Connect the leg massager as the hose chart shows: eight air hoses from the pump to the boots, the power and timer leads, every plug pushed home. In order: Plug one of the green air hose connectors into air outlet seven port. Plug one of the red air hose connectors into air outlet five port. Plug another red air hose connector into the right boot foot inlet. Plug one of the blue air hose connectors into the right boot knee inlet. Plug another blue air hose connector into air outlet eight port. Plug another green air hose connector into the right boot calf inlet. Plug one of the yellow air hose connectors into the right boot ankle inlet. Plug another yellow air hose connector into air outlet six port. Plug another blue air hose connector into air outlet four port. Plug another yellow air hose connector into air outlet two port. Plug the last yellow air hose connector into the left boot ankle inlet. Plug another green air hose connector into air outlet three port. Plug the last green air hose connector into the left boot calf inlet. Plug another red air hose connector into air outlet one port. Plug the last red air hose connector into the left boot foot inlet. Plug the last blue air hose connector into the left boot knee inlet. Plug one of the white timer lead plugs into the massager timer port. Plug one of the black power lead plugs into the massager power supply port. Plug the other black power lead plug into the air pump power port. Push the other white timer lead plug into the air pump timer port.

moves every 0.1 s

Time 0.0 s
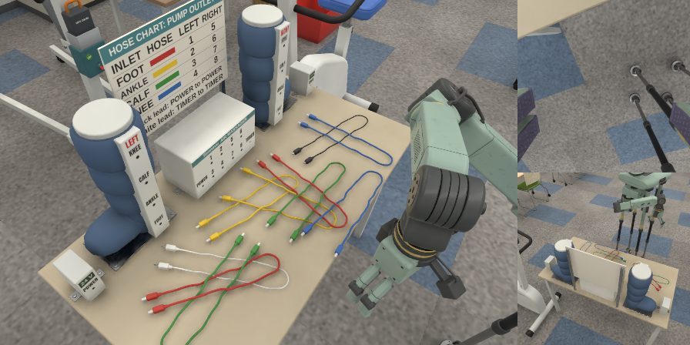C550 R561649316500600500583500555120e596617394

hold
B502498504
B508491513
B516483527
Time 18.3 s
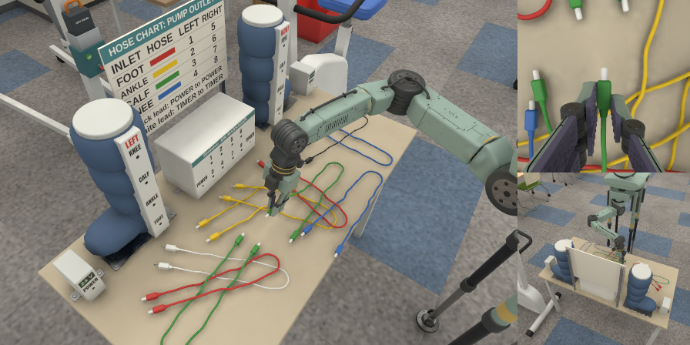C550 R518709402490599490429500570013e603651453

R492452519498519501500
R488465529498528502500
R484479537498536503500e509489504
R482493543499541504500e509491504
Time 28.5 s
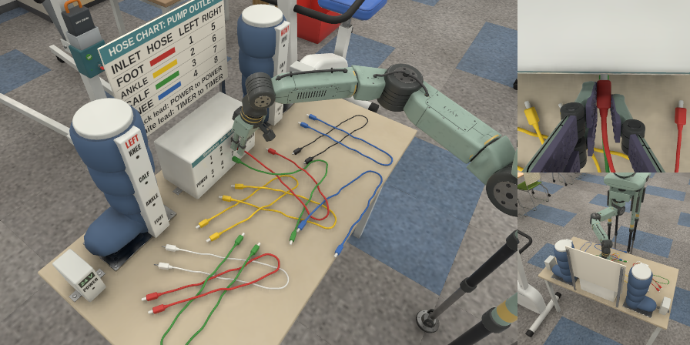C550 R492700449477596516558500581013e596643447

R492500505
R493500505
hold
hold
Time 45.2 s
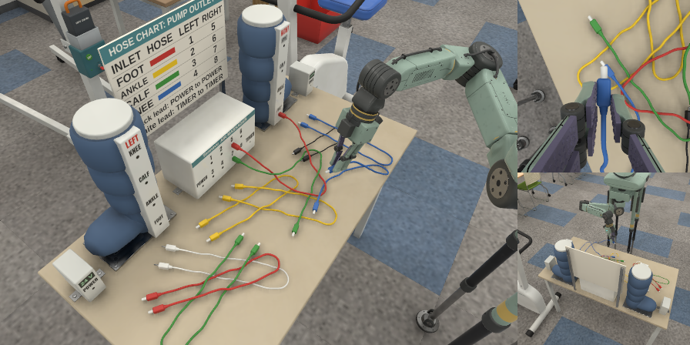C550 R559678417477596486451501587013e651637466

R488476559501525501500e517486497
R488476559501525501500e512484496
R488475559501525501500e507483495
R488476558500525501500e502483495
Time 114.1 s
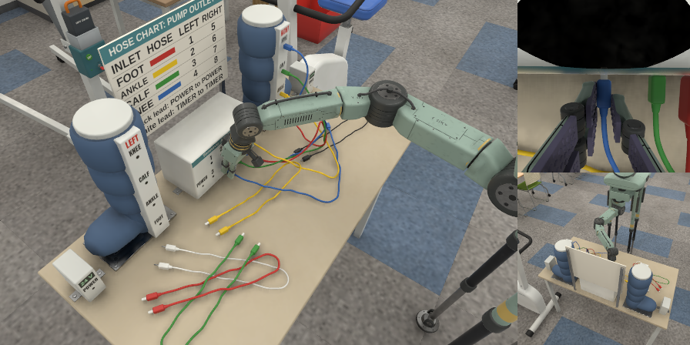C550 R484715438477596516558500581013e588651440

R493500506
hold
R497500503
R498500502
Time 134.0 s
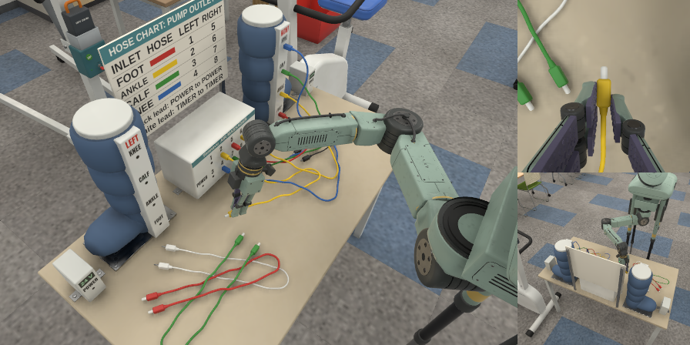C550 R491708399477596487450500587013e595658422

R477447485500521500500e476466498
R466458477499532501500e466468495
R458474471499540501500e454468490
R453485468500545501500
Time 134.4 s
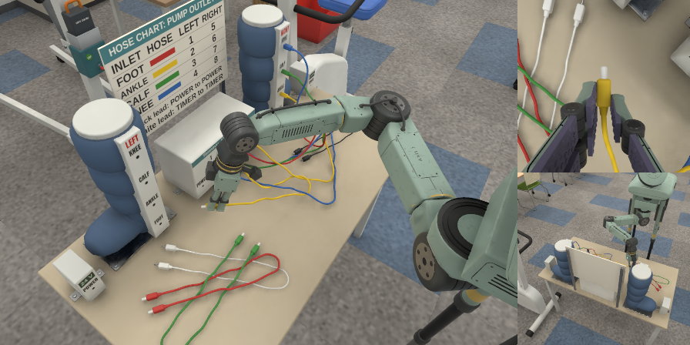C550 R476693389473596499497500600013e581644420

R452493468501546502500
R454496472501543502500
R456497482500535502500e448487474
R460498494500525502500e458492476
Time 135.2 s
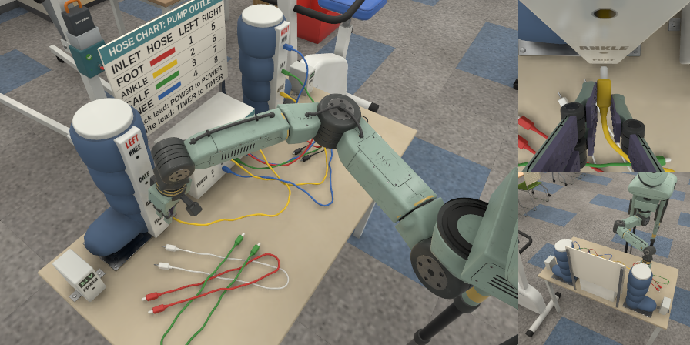C550 R450691381476596518559500581013e548635404

hold
hold
hold
hold
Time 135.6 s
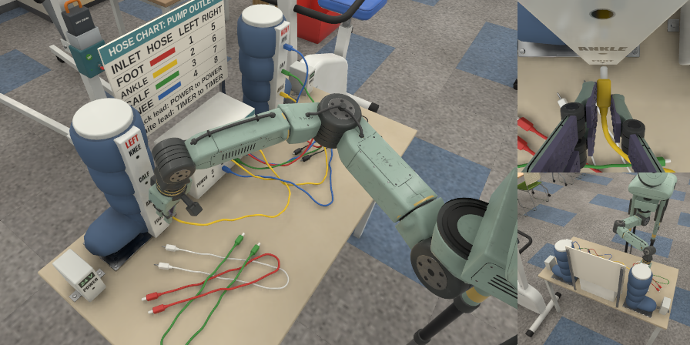C550 R450691381476595518559500581013e548635405

R499500500499500500500
R497500501
R495500503
R493501504
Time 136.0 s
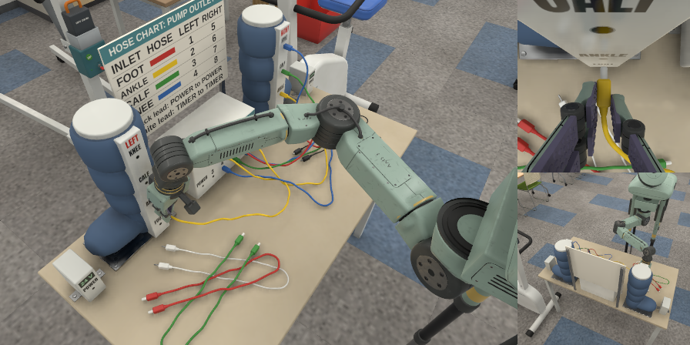C550 R448691382476596517559500581013e547636404

R491501506
R490500507
R490500506
R490500507
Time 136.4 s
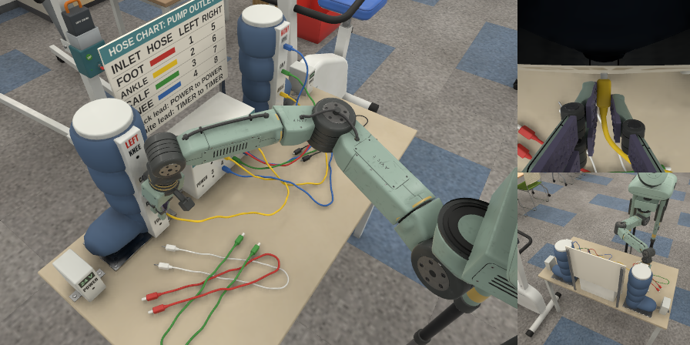C550 R445691384477596516559500581013e545637403

R492500506
R492501506
hold
hold
R497501502
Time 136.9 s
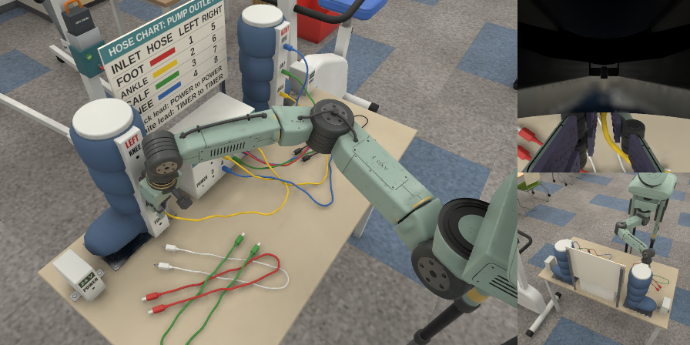C550 R444690384478596516558500581013e544637402

R498501501
R500501501
R500501500
R500500500
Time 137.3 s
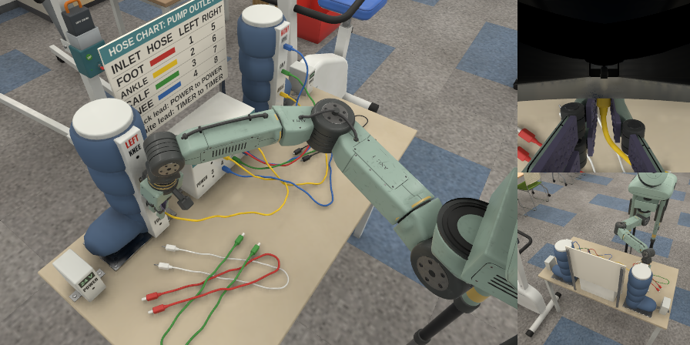C550 R444691384476596517558500581013e545637403

R500500500500500500500
hold
hold
R500500500500500500514
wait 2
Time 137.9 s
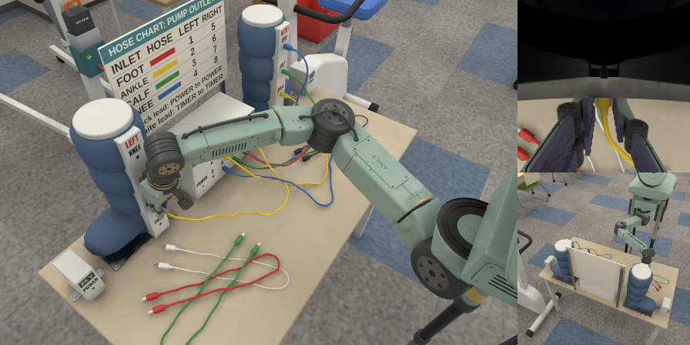C550 R444691384476596516558500581021e545637403

hold
hold
hold
R502498499
R504494497
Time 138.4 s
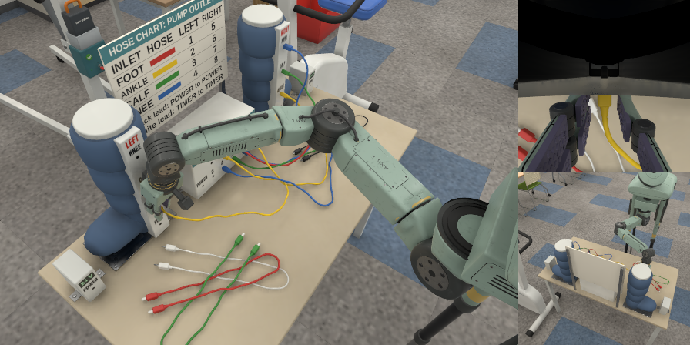C550 R445690384476596516558500581027e545637403

R509486495500501500500e506488501
R516476491500504500500
R524477490500511499500
R530488491499521499500
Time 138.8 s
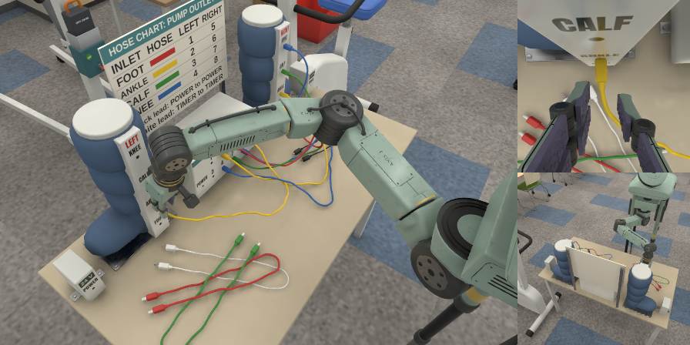C550 R451682381477596518564500577027e548631404

R535501494498532499500e511488503
R539510496498541498500e510490503
R542515498498546498500e509493503
R544517498498548499500e510497505
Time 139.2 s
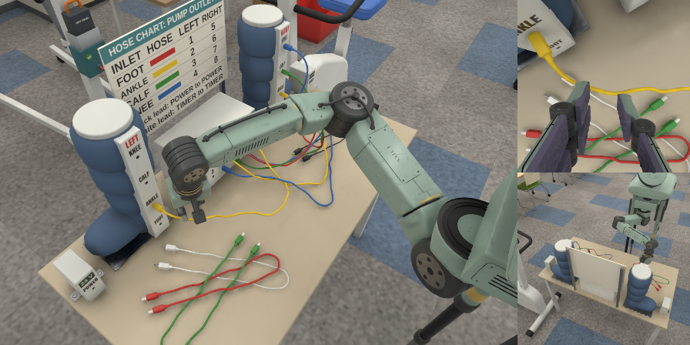C550 R467685379491596525595501532027e553627405

R544517498497548499500e512500507
R542517498497546499500e514501508
R538521499498541499500e514505509
R529526499498532500500e511508508
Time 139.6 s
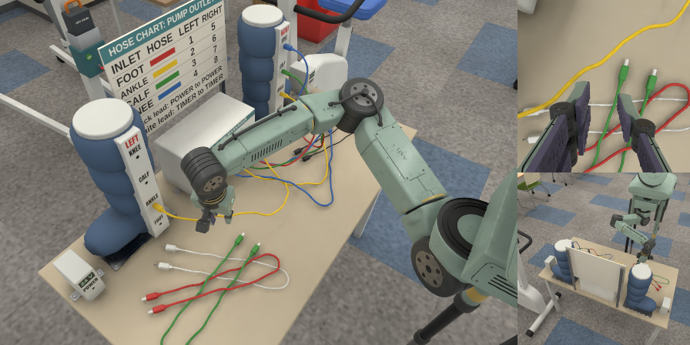C550 R485693378506597523595501468027e559628409

R519531499498521500500
R510535499499511499500
R504530500500504499500
R501520500500501500500
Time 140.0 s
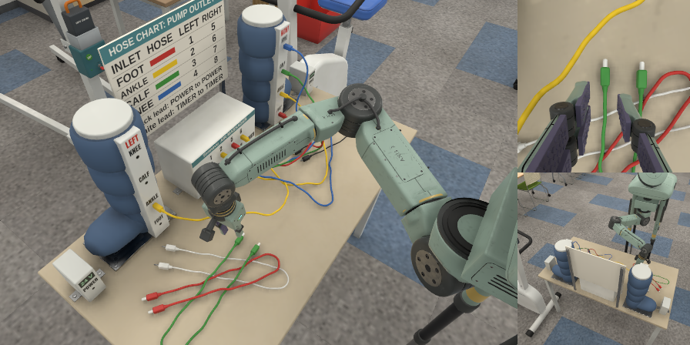C550 R490706378511597520586500450027e560634411

R501509500
hold
hold
R499500500
hold
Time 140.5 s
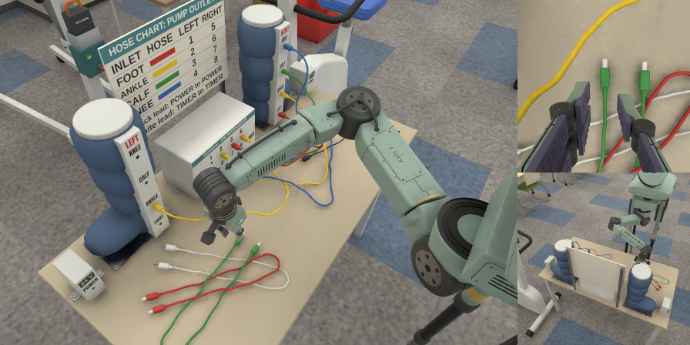C550 R490708378511597519586500449027e560635411

R501501502
R504502505499500500500
R505507506
R503513504e503503502
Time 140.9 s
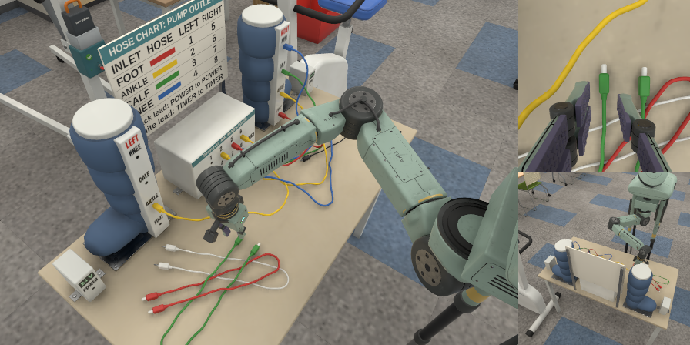C550 R491710380511598518586500449027e562636412

R502520502
R501524500
R500525500
R500522500
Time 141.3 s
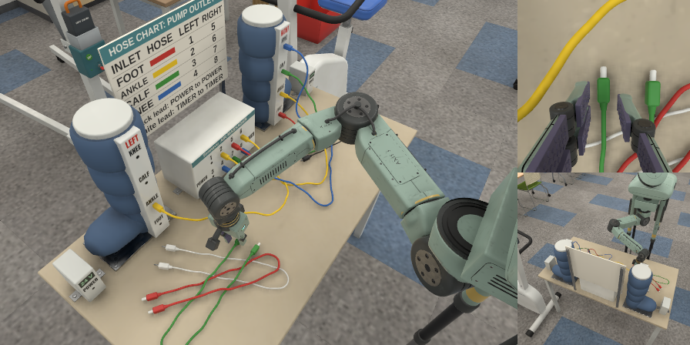C550 R492720380511598519586500449027e561640413

R500516500
R500509500
R500504500
hold
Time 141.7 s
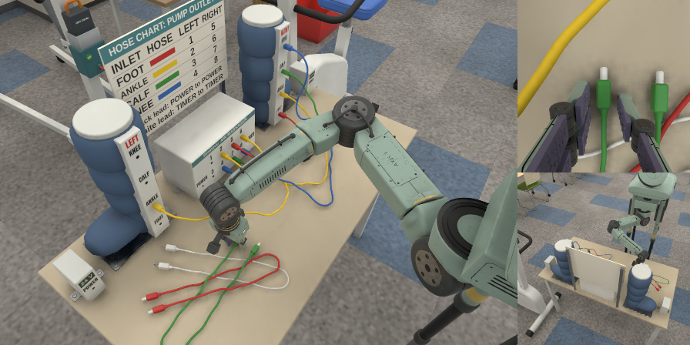C550 R492724380511598519586500449027e561643413

hold
R500500500500500500479
hold
hold
hold
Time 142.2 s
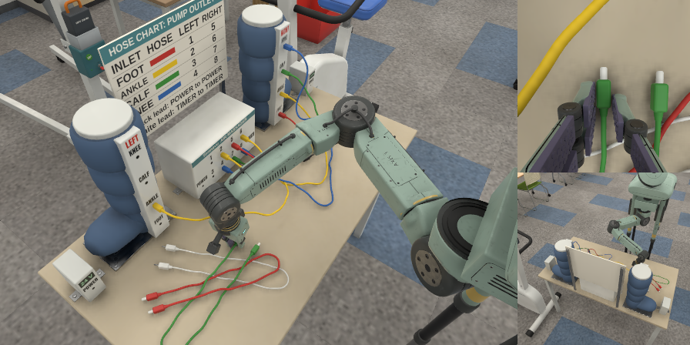C550 R492724380511598519586500449014e561643413

hold
hold
hold
hold
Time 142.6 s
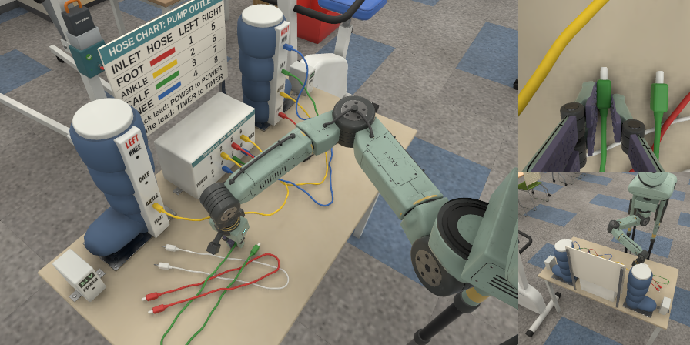C550 R492724380511598519586500449013e561643413

R499500499
R498499496
R495497491e494496497
R492496486e487495493
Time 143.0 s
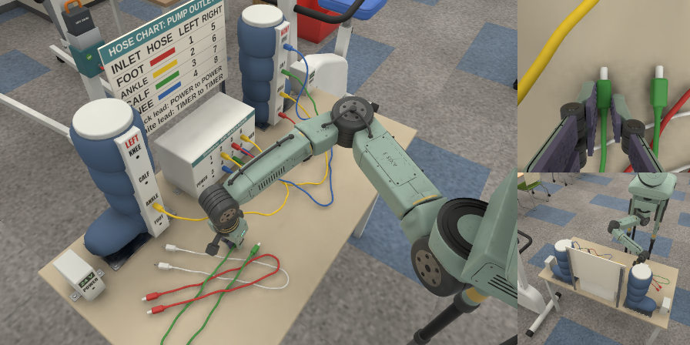C550 R491723378511598518586500449013e559643412

R490494483
R493493486
R499490492
R505480494
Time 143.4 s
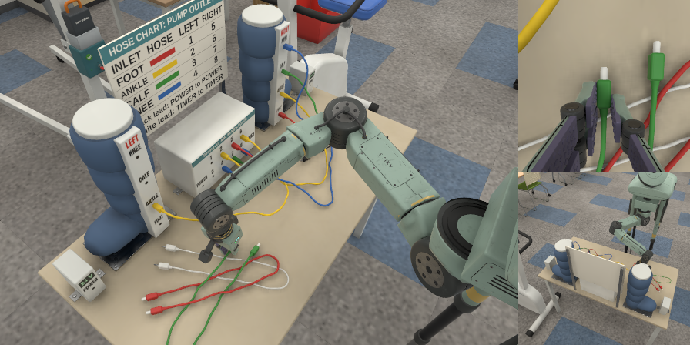C550 R488720373511598519586500449013e555641410

R509467493
R512455494500498500500e512475500
R513451497500495499500e515471500
R509457509500487499500
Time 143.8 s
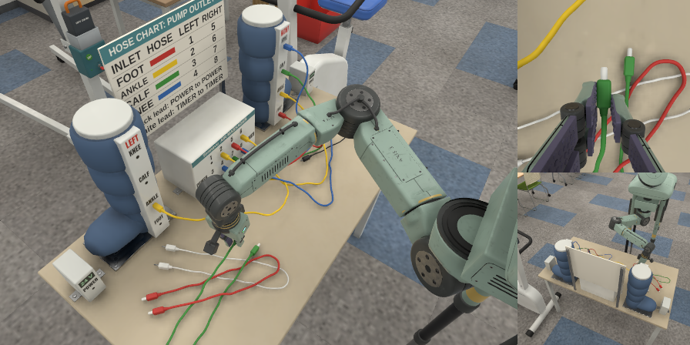C550 R493703370510598519588501452013e560632410

R503467522501479499500
R496479538501469499500
R491489550502462499500e527501510
R489496558503458500500e531505511
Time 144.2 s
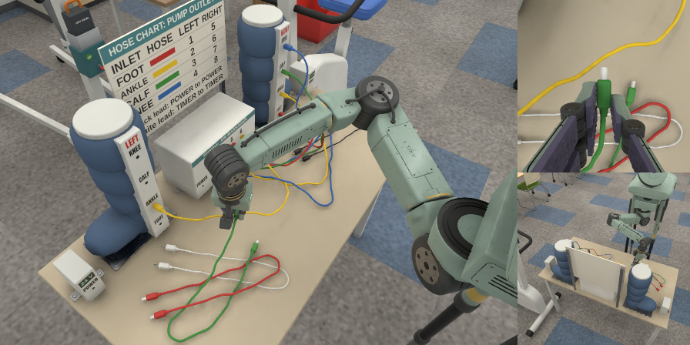C550 R492693384502597523600500492013e570629414

R487497561503455501500e533510512
R487499561503456501500e533515512
R487502561503456502500e530516510
R488511553503461502500
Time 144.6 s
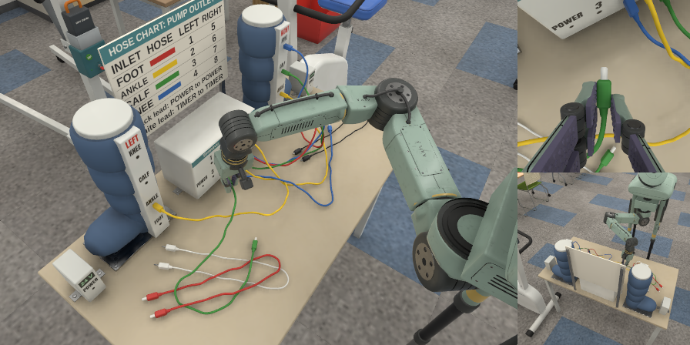C550 R487693410486597522585500553013e583635418

R489521547502466502500
R491534533502477501500
R493541522501486501500e503525504
R495540510501493501500e499519502
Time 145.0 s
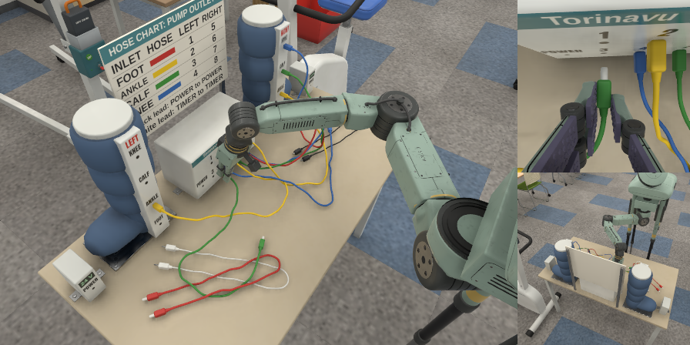C550 R483705425477596517561500580013e587646421

R497534504
R498522500
R499512500
R500504499
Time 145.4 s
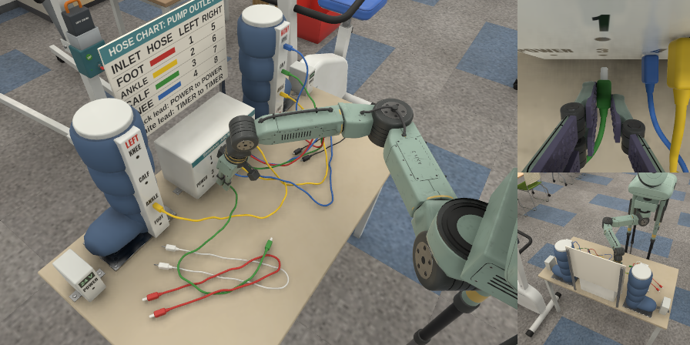C550 R482715426476596517559500581013e587651421

hold
hold
hold
hold
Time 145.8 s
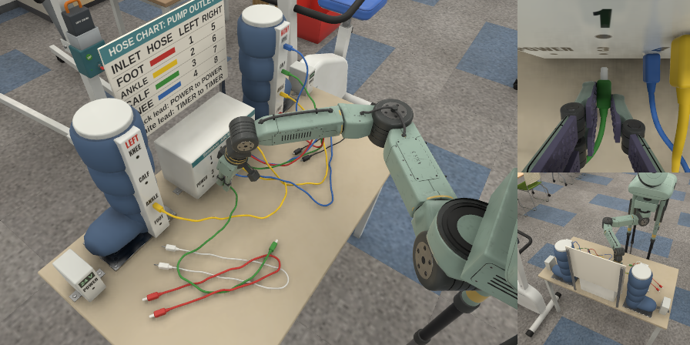C550 R482715426476596517559500581013e587651421

R499500501
R498500501500499500500
R496500502
R494500504500499500500
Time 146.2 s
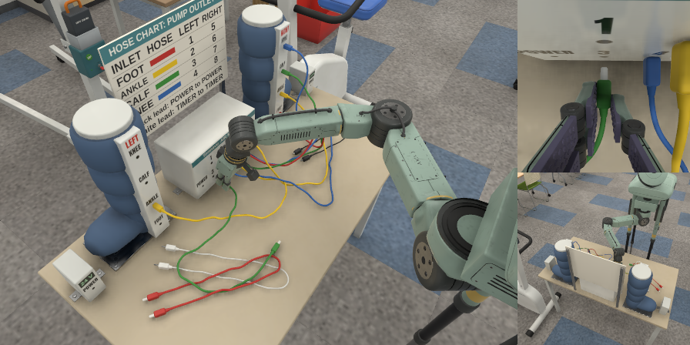C550 R481715427476596517558500581013e586651421

R491500506
R489500508
R490500507
R490500507
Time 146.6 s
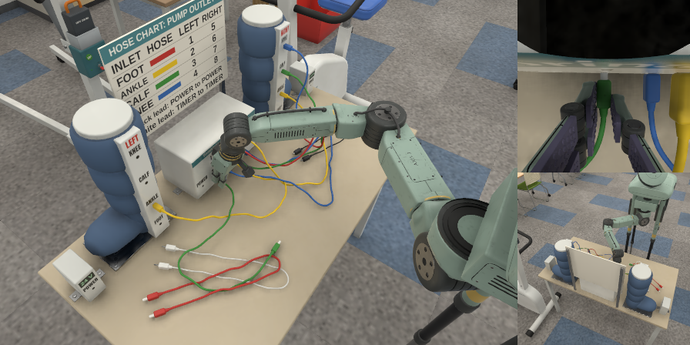C550 R478715429477596516558500582013e582652420

R492500506
hold
hold
hold
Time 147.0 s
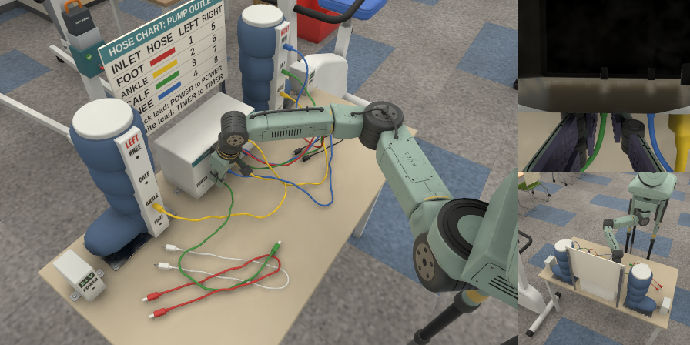C550 R477715430477596516558500582013e581652420

R497501502
R499501501
R500501500
R501500500
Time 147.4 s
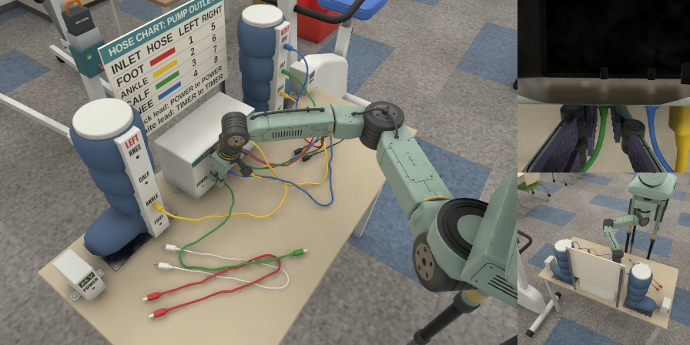C550 R477715430477596517558500582013e582652420

R501500499
hold
hold
R501500500500500500514
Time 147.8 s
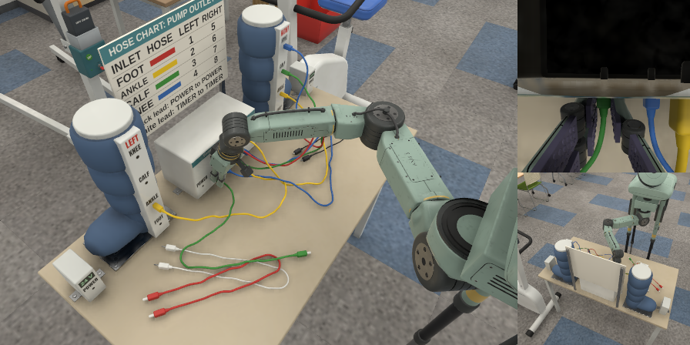C550 R477715430476596517558500582013e582652420

Re501496500
hold
hold
hold
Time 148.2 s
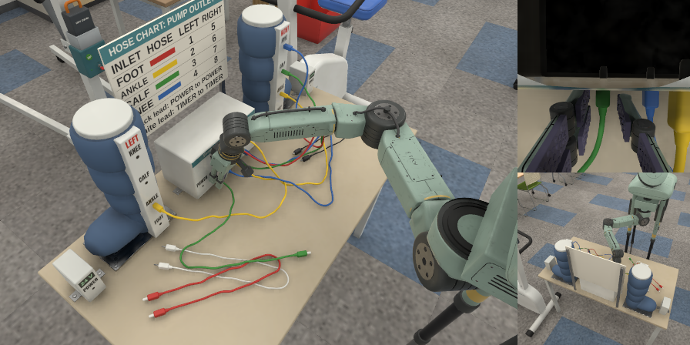C550 R477715430476596517558500582027e582651420

hold
R500499499
R501496498
R504490497
